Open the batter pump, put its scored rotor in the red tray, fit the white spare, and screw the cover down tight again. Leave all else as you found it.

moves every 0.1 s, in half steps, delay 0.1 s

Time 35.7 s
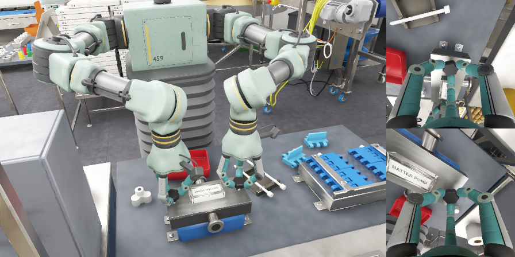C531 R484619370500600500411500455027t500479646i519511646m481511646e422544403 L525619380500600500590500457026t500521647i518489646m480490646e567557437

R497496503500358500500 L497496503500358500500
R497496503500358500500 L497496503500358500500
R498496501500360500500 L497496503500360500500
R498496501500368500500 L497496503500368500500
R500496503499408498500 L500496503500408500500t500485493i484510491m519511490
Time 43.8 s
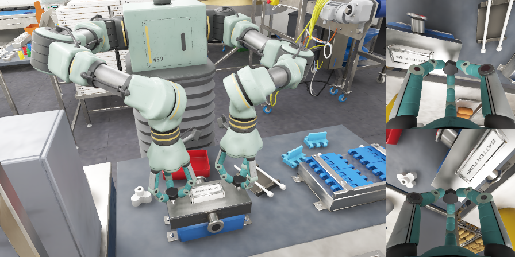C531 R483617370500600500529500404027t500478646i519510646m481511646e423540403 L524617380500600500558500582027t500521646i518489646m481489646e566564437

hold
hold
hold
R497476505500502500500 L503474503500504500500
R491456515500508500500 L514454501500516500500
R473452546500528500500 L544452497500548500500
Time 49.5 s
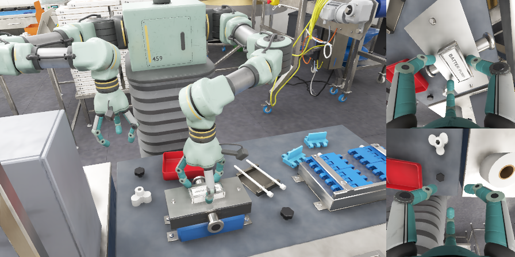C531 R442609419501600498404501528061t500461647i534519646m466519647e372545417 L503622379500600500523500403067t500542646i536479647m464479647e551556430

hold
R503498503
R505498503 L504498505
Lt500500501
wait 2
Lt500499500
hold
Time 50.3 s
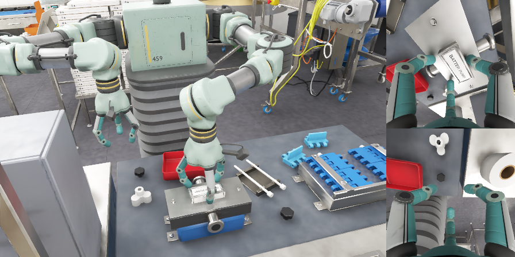C531 R442609419501600498404501528061t500461647i534519646m466519647e372545416 L503622379500600500523500403067t500542647i536479647m464479647e551556431

Lt500490499i493504500m507504500
Lt500498499i489506500m510506500
Li489506500m510506500
L501496504i489506500m510506500
Li489506500m510506500
Li496503500m505503500
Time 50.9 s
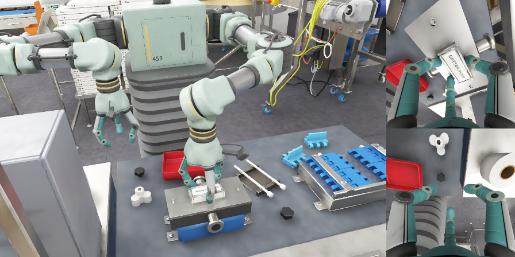C531 R442609419501600498404501528061t500461647i534519646m466519647e372545416 L503622379500600500523500403045t500541647i521487647m478487647e551556431

Lt500492498i494504496m506503496
Lt500482496i485509490m515509491
Lt500473491i475514482m524514483
Lt500472490i478514484m521514485
Lt500469488i485515489m515515489
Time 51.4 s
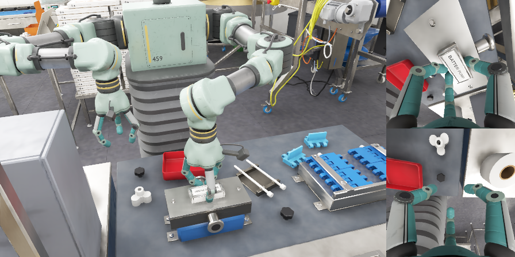C531 R442609419501600498404501528061t500461647i534519646m466519647e372545416 L503623379501600500523500403024t500538646i506490639m493490640e551556431

Lt500469488i491516492m510515492
Li491517492m510516492
Lt500470489
Li492518491m509517491
hold
L501492504t500469488i493518491m508517491
L501484504
R512498495 L501470504i494518492m507517492
R530498483 L501456504
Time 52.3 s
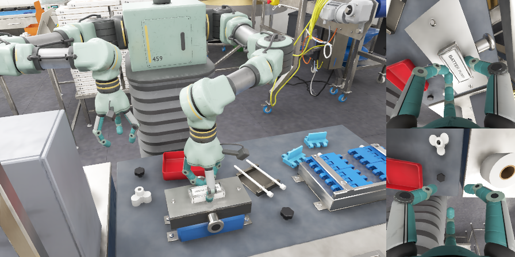C531 R442609418501600498404501528061t500461647i534519646m466519647e372545416 L503622379501600501523500403024t500538646i506491641m493491641e551555431

R559500465 L508442504i495519492m506518492
R586504447 L522436508
R606506431 L549438512498500501500
R616506423500502500500 L576456517t500469487i496519492m504518492
R620506419500502500500 L597478521i497520492m504519492
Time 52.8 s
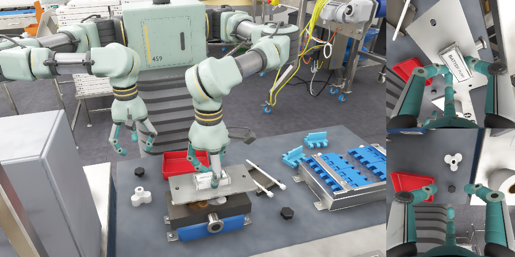C531 R461611405500600499404501528061t500461647i534519646m466519647e391546408 L510610380500600500523500403024t500538646i506492641m493491641e558548433

R621506421 L606490525
R619506421 L607492526t500468487i498520493m503519493
R617506422500500500500 L604490526
R614506422 L604492526i499520494m501519494
R611506424 L603492524
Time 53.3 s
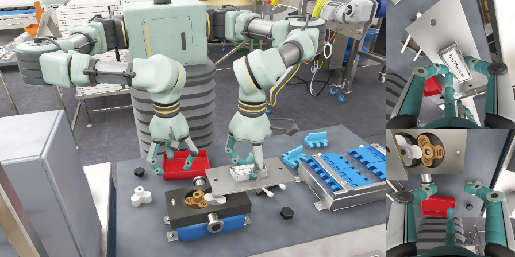C531 R488613386499600500404499529061t500461647i534519646m466519647e420547403 L534610385500600500523500403024t500538646i507492642m493492642e576547442

R598504433 L604492526
R576502448 L604492526e555506545
R549500468 L600492524e549510540
R521498485 L592492523e542506538
L578488519e531496529
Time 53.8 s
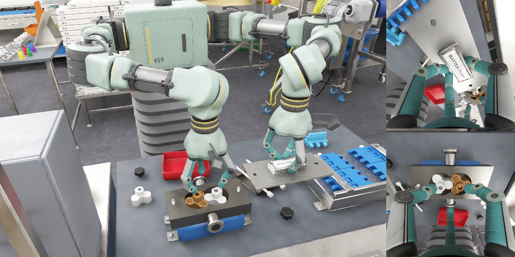C531 R505614375499600500404499529061t500461647i534519646m466519647e440547405 L558610390499600500523500403024t500538646i506492642m492492642e590547453

L561492517e524496527
L540492511
hold
L505490503499500498500t500468486i500520494m501520493
hold
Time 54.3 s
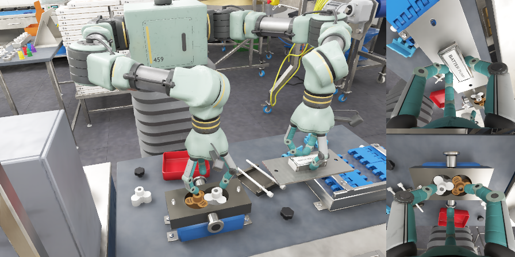C531 R504614375500600500404500529061t500461647i534519646m466519647e440548405 L567610391500600500523500403024t500538646i506492642m492492642e594547457

hold
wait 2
R495498504
R493498504 L493490501
R491496502 L491490502
R491496502 L491490502
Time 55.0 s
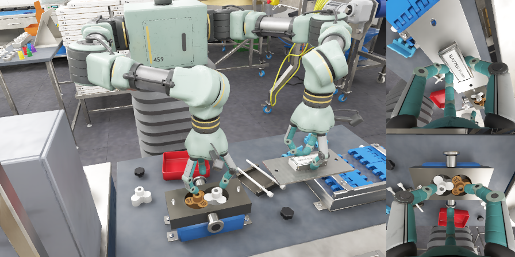C531 R504614375500600500404500529061t500461647i534519646m466519647e439548405 L567610391500600500523500403024t500539646i506492642m492492642e594547457

hold
hold
hold
R490506500500522500500t500505500i497498500m504498500
R480514498500544500500t500512500i490494500m511494500
R473524496500562500500t500512500
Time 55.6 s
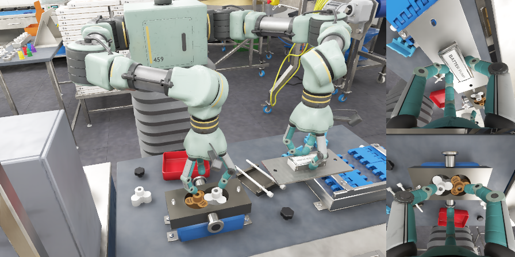C531 R503615375500600500407500535057t500464647i532518646m468518647e438549404 L567610391500600500523500403024t500539646i506492642m492492642e594547457

R472528494500564500500t500513500i490495500m511494500
R477536498500556500500t500513500i490495500m511494500
R480538498500544500500t500512500i490494500m511494500
R488528502t500506500i490494500m505497500
R493512504499510498500t500504500i496497500m505497500
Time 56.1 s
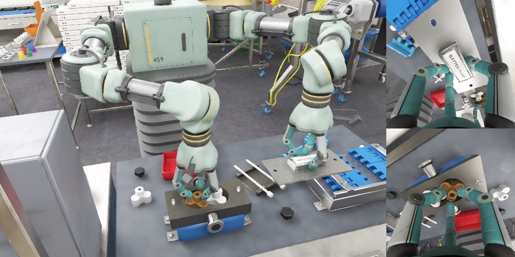C531 R498623373499600500430499571019t500484647i517510647m484509647e435555404 L567610391500600500523500403024t500539646i506492642m492492642e594547457

R495500504499502498500t500501500i498499500m501499500
Rt500507497i493496496m509495495
Rt500513493i485492491m516491490
R497498503t500514492i484491490m517490489
Rt500512494i487493493m514492492
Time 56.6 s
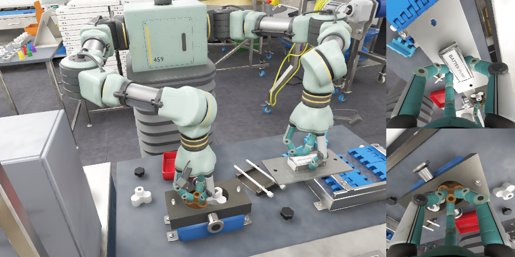C531 R498624373500600500431500573014t500486647i514508646m486508646e434556404 L567610391500600500523500403024t500539646i506492642m492492642e594547457

hold
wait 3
R497482503
R497468503
R497454503
R496446508
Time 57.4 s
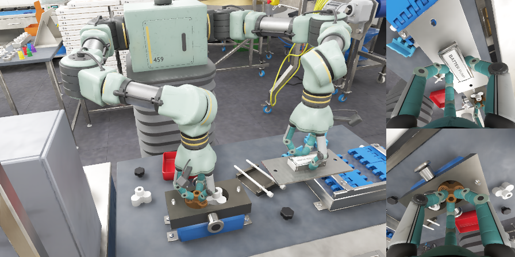C531 R498621373500600500431500573014t500486646i514508646m487508646e434553404 L567610391500600500523500403024t500539646i506492642m492492642e594547457

R492434525495500497500
R488430549488500492500t500513493i485491491m516490490
R481442575480500485500t500514492i483490489m518489489
R478464596476500481500t500516491i481489488m519488487
R476480613478500479500t500516492m519488488e431518497
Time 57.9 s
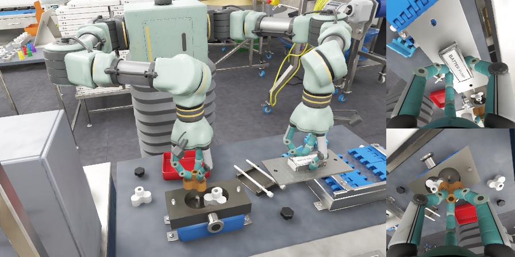C531 R497608382506599491432511572014t500486646i514508646m487508646e422546403 L567610391500600500523500403024t500539646i506492642m492492642e594547457

R478488624480500482500
R477492630491500492500
R477500633504500502500
R477512630517500512500
R479526626526500520500
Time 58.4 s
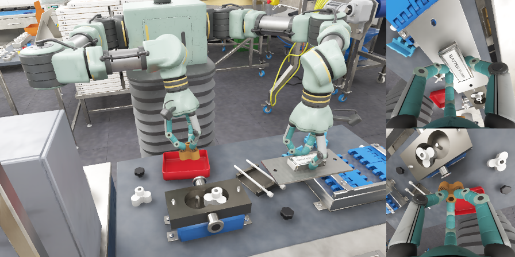C531 R492606409514597482433522571014t500487646i514508646m487508646e417549403 L567610391500600500523500403024t500539646i506492642m492492642e594546457

R481548609529500523500
R485572582524500519500
R489582553516500513500
R493574526
R496548511
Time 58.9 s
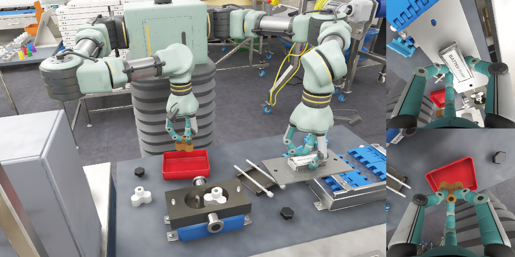C531 R489621429500600499432500573014t500487646i514508646m487508646e425560403 L567610391500600500523500403024t500539646i506492642m492492642e593546457

R495522504
R497506503
hold
hold
hold
